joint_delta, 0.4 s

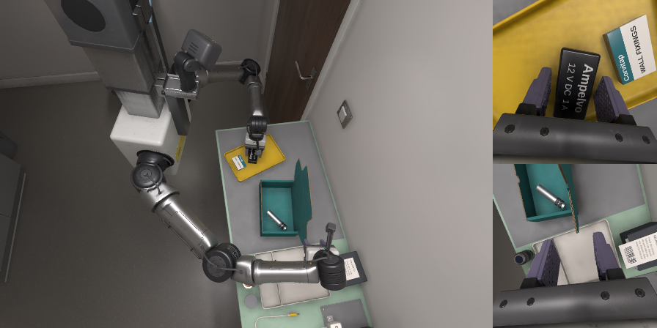R joints 86 42 -58 53 -78 108 -79, 635 -369 280, -6 51 -86, 99 13 1, 45. L joints 60 40 -78 124 -110 75 -9, 393 76 36, 1 -36 -93, -100 -2 0, 56. Torso joints 484. Base. Camera 370 -533 1220, 0 42 -91, 99 13 6

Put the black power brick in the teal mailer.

L489496493491487492495486 B500500500
